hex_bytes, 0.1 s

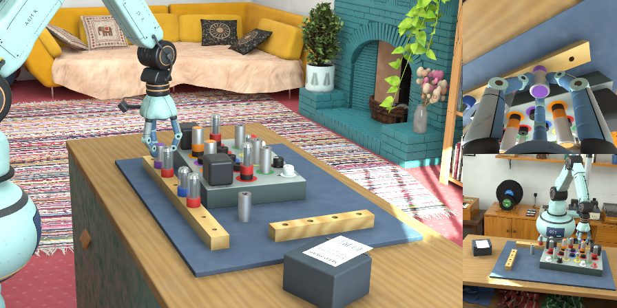R -178 558 1751, 1 100 1, 54 -1 84, 24, tips 0 -20 146, 17 10 146, -18 11 146. Base. Camera 646, 0 31 95, 100 -1 0

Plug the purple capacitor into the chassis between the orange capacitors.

8008017A1800800800EE9800800800800800800800800800800800800
